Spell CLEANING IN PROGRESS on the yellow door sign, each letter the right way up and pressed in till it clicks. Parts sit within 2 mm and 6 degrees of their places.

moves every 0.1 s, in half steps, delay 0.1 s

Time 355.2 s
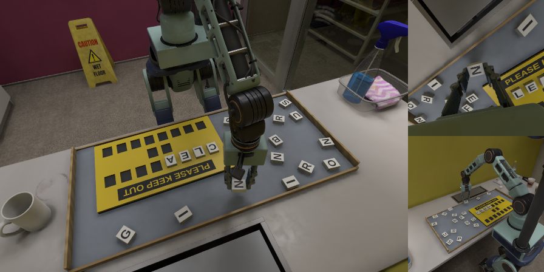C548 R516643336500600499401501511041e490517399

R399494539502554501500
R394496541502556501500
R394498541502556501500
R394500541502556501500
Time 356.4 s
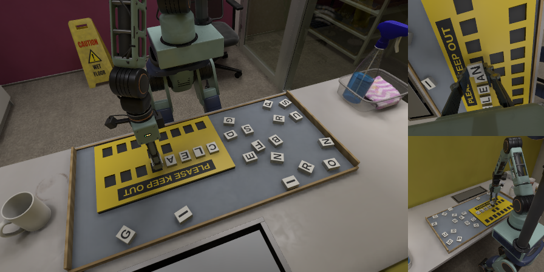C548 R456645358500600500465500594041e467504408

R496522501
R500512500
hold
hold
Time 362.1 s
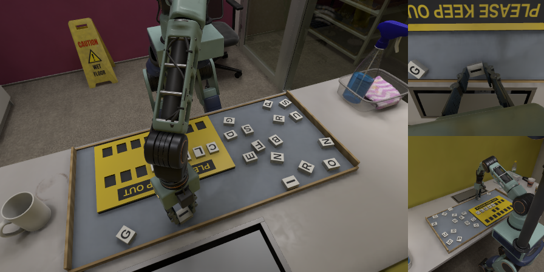C548 R482654317500600500582500557041e492537390

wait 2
R500478500
R497458501500498500500
R490452509500490500500
R480462521502478501500
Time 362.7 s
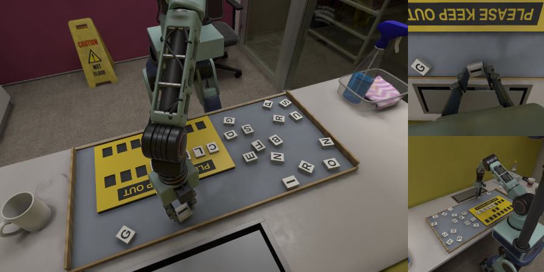C548 R482648317500600499581500558041e492533391

R465474534502464501500
R452484547500452500500
R443490558500444500500
R437492565502436501500
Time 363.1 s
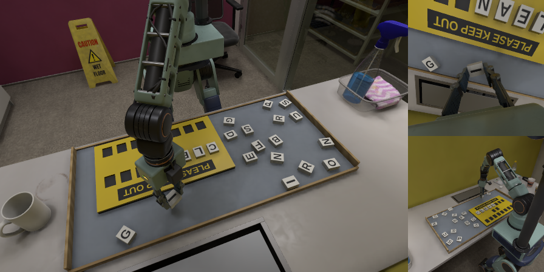C548 R471642327500600499555501583041e485520396

R434496566502434501500
R434498566502434501500
R435500564503434499500
R437502563503434499500
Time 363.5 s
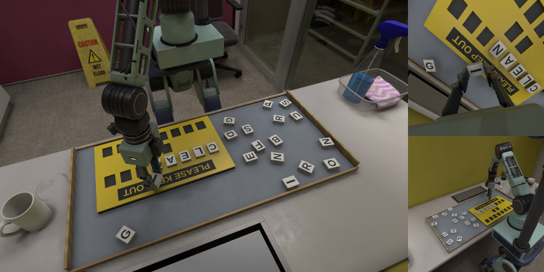C548 R456642342500600500508500600041e473511402

R441504558500440500500
R450508550500450500500
R466516535502464501500
R478522520502478501500
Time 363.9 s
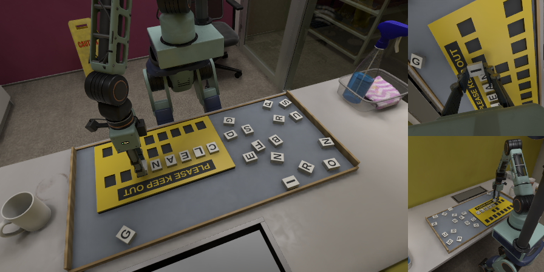C548 R446644352500600500473500596041e464507405

R490524509502490501500
R497522503
R500514500
hold
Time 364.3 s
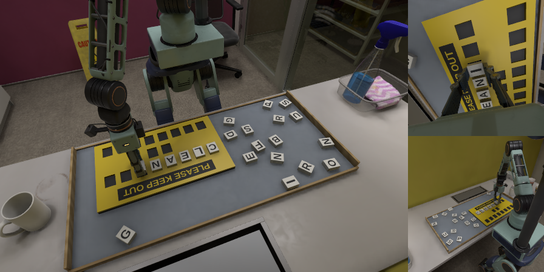C548 R444648354500600501466499594041e461509404

hold
R500506500
R501512498
R501516498
R500518500
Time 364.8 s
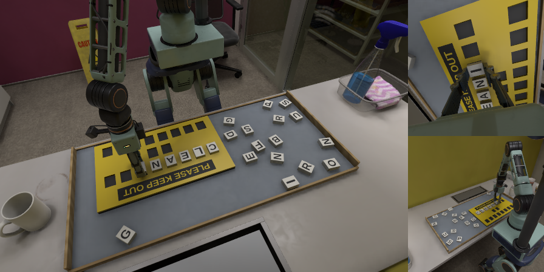C548 R444650354500600501466499594041e461510403

R500526500
R500534500
R500540500
hold
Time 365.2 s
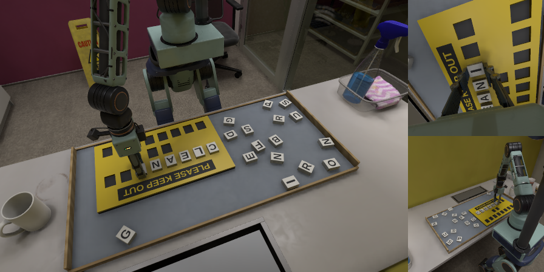C548 R444652353500600500466500594041e460512402

R500522500
R500504500
R500500500
hold
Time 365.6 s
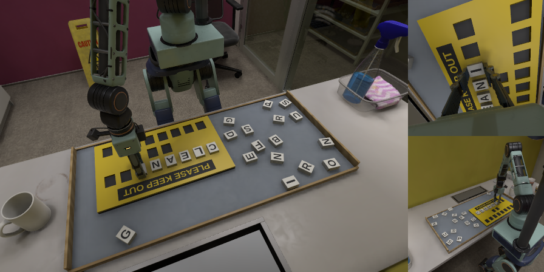C548 R444652353500600500466500594041e460511402

hold
R500500500500500500510
R500500500500500500508
hold
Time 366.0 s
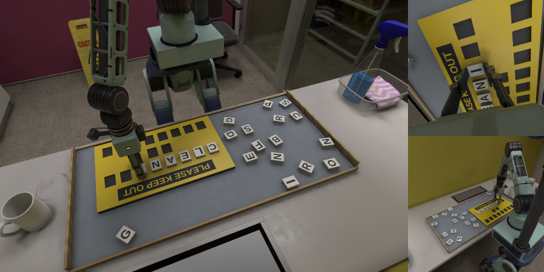C548 R444652353500600500466500594050e460511402

hold
R500490500
R500474500e499484515
R510464501499496502500e506476519
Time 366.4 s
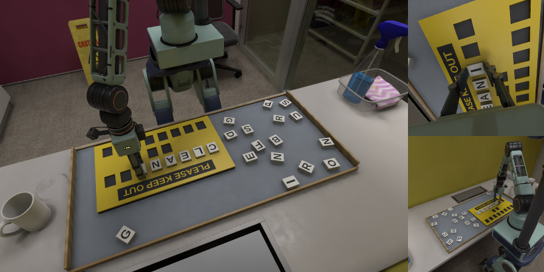C548 R444650353500600500466500594049e461511403

R528462504500492500500
R556468505500486500500
R580480507502480501500
R604488507502474501500
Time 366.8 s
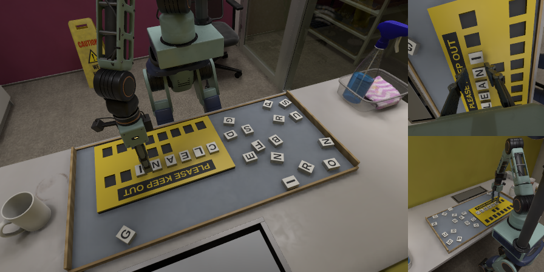C548 R456642355500600500457500590049e467504408

R617492510500470500500
R625496512500466500500
R629498514500466500500
R626498511500468500500
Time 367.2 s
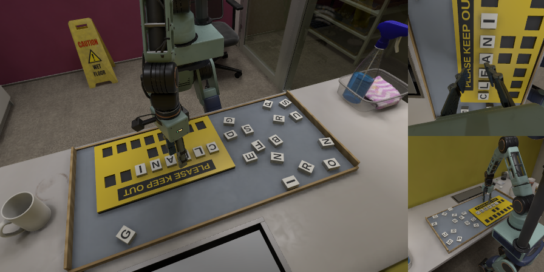C548 R482641358499600500436500577049e480501410

R627500513501468498500
R627500513501468498500
R627500513501468498500
R625500512500468500500
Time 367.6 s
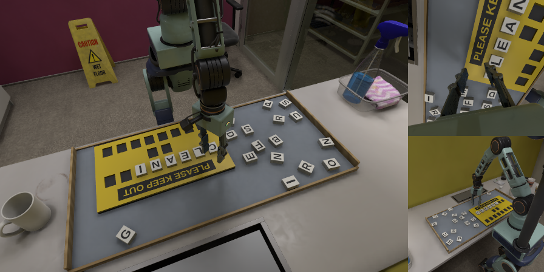C548 R510641361500600500419500559049e493503412

R626502511500466500500
R626502511501466498500e547522500
R623504512501468498500e545524499
R617506512501470498500e549528498
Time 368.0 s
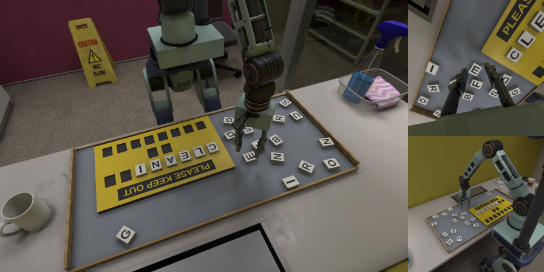C548 R537641364499600500407499537049e505507413

R609510511498472499500e547530498
R582518508498480499500e537530496
R551528505501488498500e528530493
R529532502501492498500
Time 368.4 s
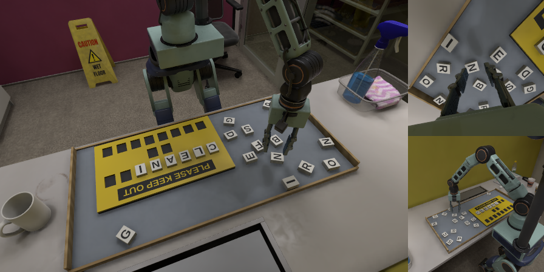C548 R555644366499600500402499522049e512513412

R511526500
R500514500
hold
hold
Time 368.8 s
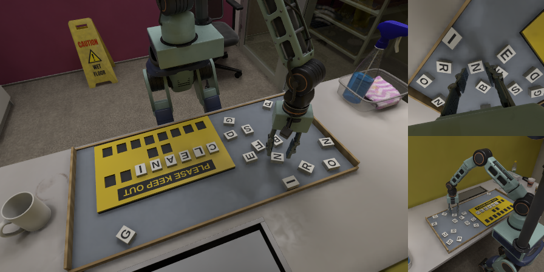C548 R557649366499600500402499519049e516517411

R500500500
hold
R500508500
R498522499
R498526499
